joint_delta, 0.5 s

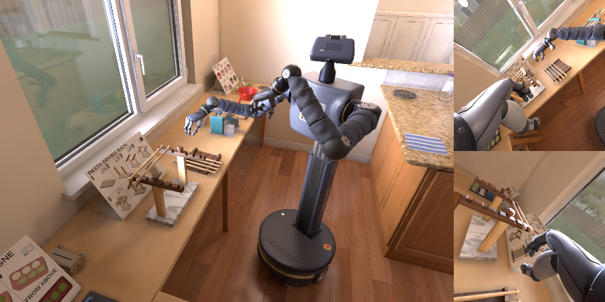R joints -14 40 38 107 62 -56 -20, 473 -530 263, 39 -2 -92, 92 2 39, 21, tips 15 29 125, 24 65 126, 7 65 125, -10 40 66, -21 39 60. L joints 90 12 -52 109 85 -93 25, 393 -71 533, 0 0 -100, -36 93 0, 45, tips 15 -17 124, 24 -77 125, 6 -77 125, -10 -40 66, -21 -39 59. Torso joints 810. Base. Camera 1200 636 1059, -54 -63 -56, -76 65 0

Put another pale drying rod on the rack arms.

R437474546316771449090501t500500500i500500500m500500500r500500500l500500500 L500500500500500500500501t500501500i500499501m500500500r500500500l500500500 B500500500
